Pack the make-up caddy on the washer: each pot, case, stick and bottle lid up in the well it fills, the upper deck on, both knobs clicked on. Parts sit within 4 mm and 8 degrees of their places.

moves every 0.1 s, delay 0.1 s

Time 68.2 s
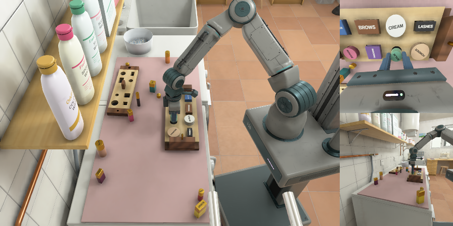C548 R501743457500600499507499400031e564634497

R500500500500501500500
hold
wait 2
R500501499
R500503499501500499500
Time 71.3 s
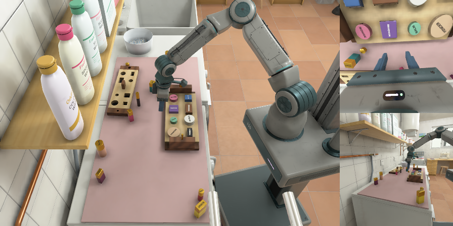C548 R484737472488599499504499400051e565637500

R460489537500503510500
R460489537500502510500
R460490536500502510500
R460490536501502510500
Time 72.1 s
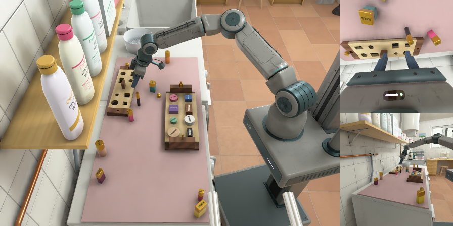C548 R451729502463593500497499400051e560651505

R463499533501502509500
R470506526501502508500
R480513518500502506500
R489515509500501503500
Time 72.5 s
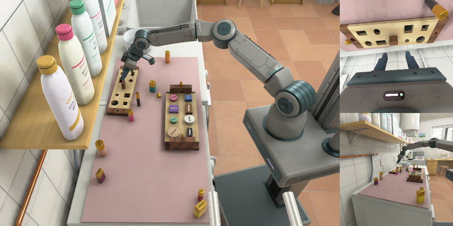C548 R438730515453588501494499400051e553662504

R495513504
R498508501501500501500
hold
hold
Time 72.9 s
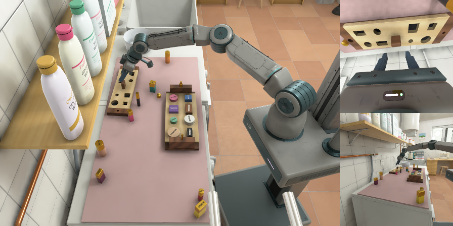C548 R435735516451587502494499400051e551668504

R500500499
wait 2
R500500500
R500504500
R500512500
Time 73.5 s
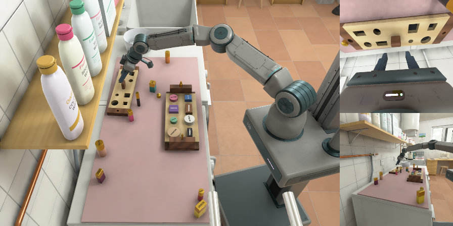C548 R435735516451587502494499400051e551667504

R500520500
R500525499
R501524499
R501520499
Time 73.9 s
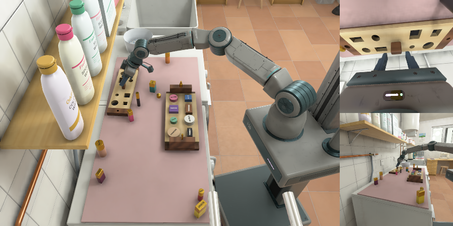C548 R435743516451587502494499400051e550671504

R500513500
R499506501
R500502500
hold
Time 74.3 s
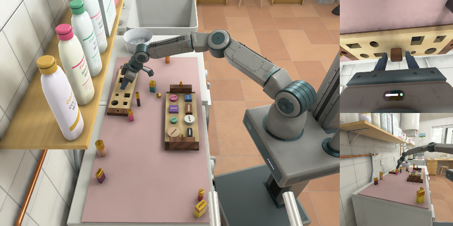C548 R435748516451587502494499400051e550674504

hold
R500500500
hold
R500500500500500500470
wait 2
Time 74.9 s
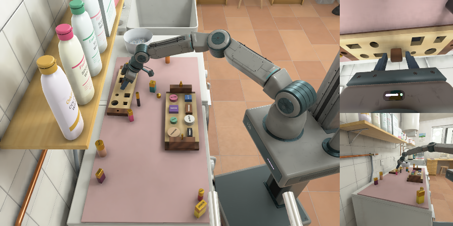C548 R436748516451587502494499400051e550674505

hold
R500497500
R500491500
R500481501
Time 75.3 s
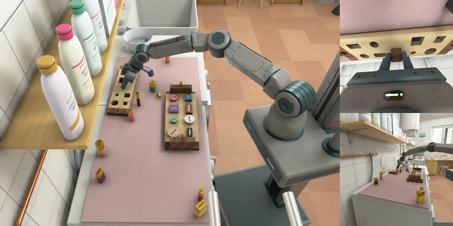C548 R436748516451587502494499400032e550674505

R500470500
R502459499
R505451496
R513449491
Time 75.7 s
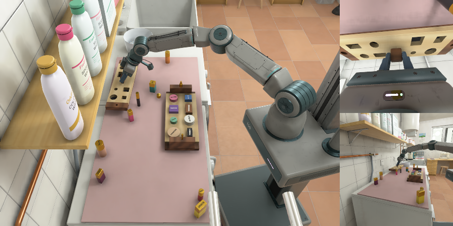C548 R436735516451587502494499400032e551669504

R523455485
R532464479500499500500
R539472474e536456505
R543481471500498500500e538457502
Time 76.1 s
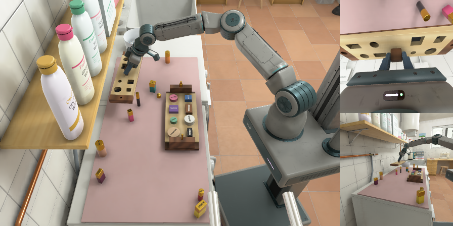C548 R446718510451587502494499400032e560653506

R545487469
R546492469499498500500
R546495468
R546498468
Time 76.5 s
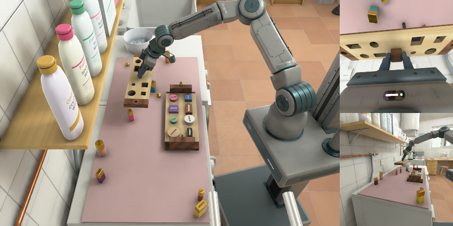C548 R464713497450587501497499400032e575636506

R546498468500499500500
R546499468500498500500
R546500468
R546500469
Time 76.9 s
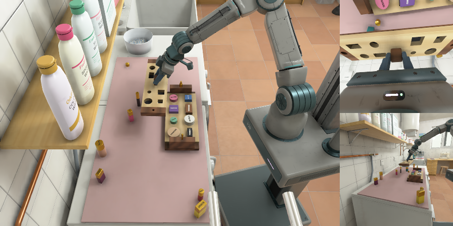C548 R482712485450587500498499400032e588623500

R546500468500499500500
R544501470500498500500
R541502471
R533505477499499499500
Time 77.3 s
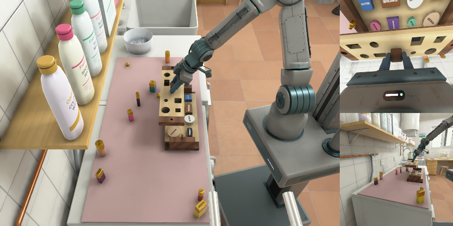C548 R501712472450586500500500400032e599610489

R524510483
R513512491
R505511496
R501507499
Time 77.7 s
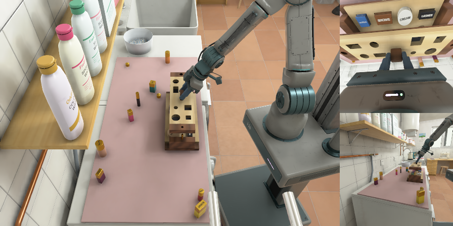C548 R509716466451587499500499400032e601604480

R500504501
hold
hold
R501499499
hold
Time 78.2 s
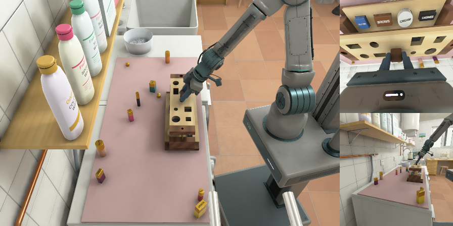C548 R509718466451587499501499400032e599604478

hold
R500499500
hold
hold
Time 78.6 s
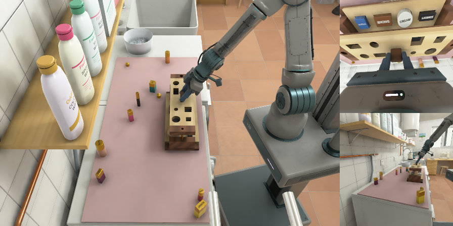C548 R509718466451587499500499400032e599604478

hold
R500500500
R500502500501499501500
R500504500e493498495
R501505499e494501500
R501506500e496504505
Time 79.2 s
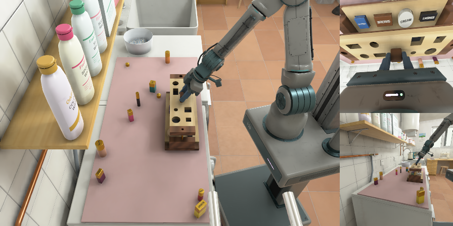C548 R509719466450587499501500400032e597603477

R501506500e497505507
R500505499
R500504499
R501505500
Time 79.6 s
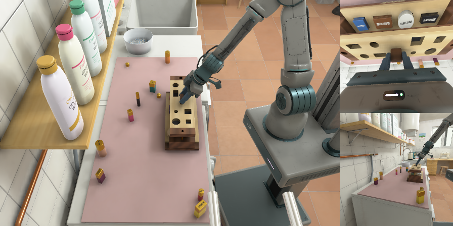C548 R509722466450587499501500400032e596605479

R501505500
R500505500
R500504500
R500504500
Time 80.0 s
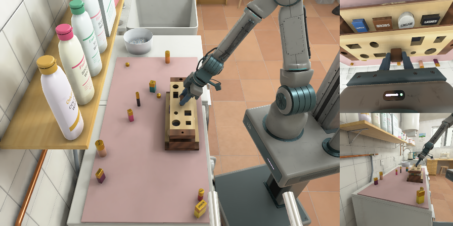C548 R509724466450587499501500400032e595607483

R501504500
R500505500e497506507
R500506500e497506508
R500505500e498506507
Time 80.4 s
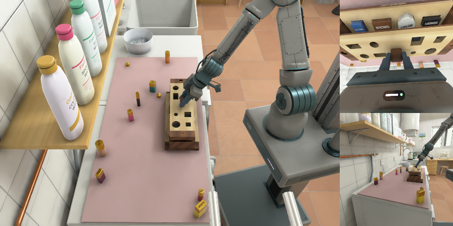C548 R509727466450586499501500400032e594609486

R500504500
R500504500
R500504500
R501504500
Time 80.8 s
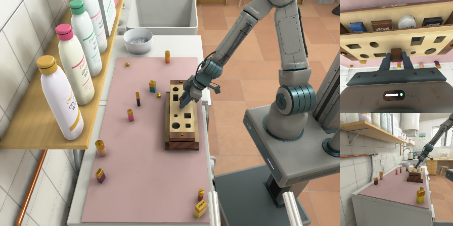C548 R509729466450586499501500400032e593612489

hold
hold
R500500500
hold
R500501500500500500510
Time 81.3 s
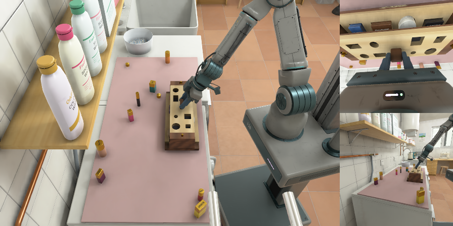C548 R509730466450586499501499400032e593613491

hold
hold
hold
R500495500
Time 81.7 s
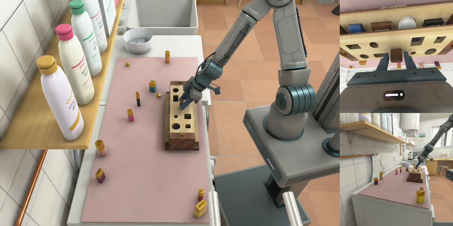C548 R509730466450586499501499400042e593613492

R499486500
R497479500500499499500
R492477500500498499500e505482472
R488477500500497498500
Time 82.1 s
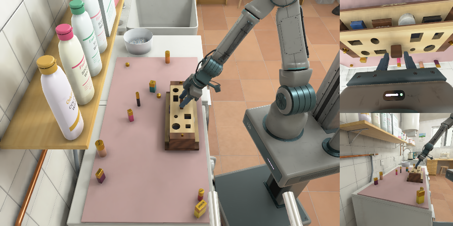C548 R509726466451587499501499400042e594608484

R485480500500496496500
R474481499500493493500
R462485497501489490500
R455492498501487488500
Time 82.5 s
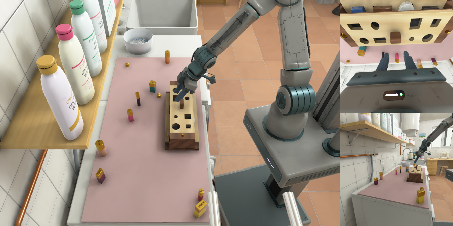C548 R502717466455589496508500400042e596611489

R453499498502487488500
R453504498503487489500
R454507498504487489500
R454509500504487489500
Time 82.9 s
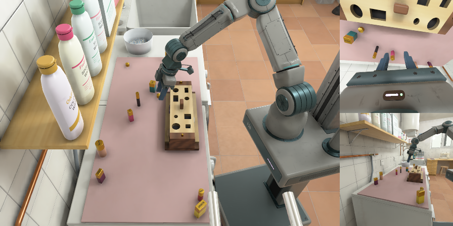C548 R483715465472596492526499403042e577628500

R454510500504488489500
R454513500505488489500
R456516500506488490500
R461521501505489492500e453533467
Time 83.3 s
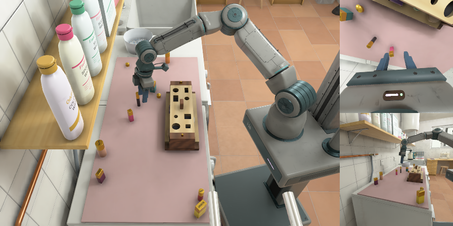C548 R465720465490599493543498410042e554643494

R469523501505492494500e462528468
R480523501504495497500
R488521501503497499500
R495515502
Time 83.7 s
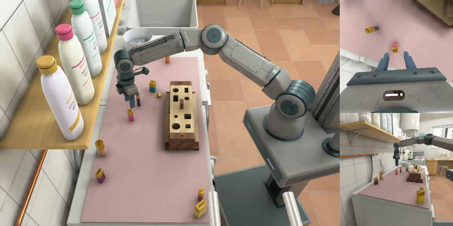C548 R452730465501600498554498416042e537656482

R498510501
hold
R500502501
R500500500500500500500
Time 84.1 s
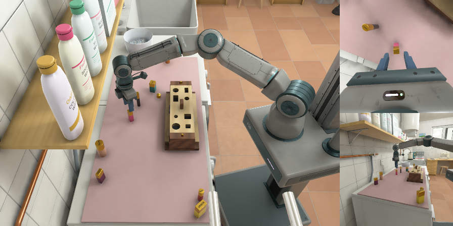C548 R451735465501600499554499416042e536659482

R500500500
hold
hold
R500506500
R500513500
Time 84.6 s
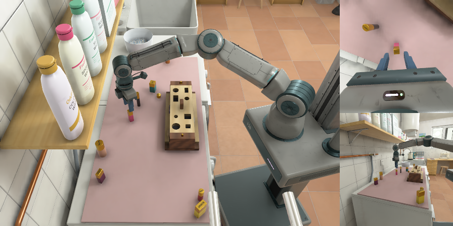C548 R451735465501600499554499416042e536659482

R500519500
R500520499
R501518499
R500513500
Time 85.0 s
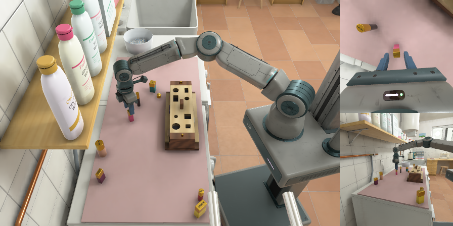C548 R451741465501600499554499416042e535662482

R500508501
hold
hold
hold
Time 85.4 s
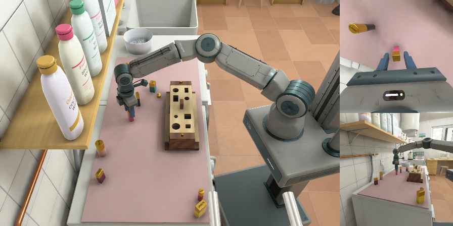C548 R451745465501600499554499416042e535664482

R500500500
R500500500500500500471
hold
hold
hold
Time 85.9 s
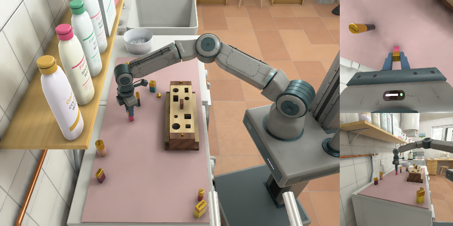C548 R451745465501600499554499416019e535664482

R500499500
R500494500500500500492
R501487499
R506478498500502500500
R514472495500503500500
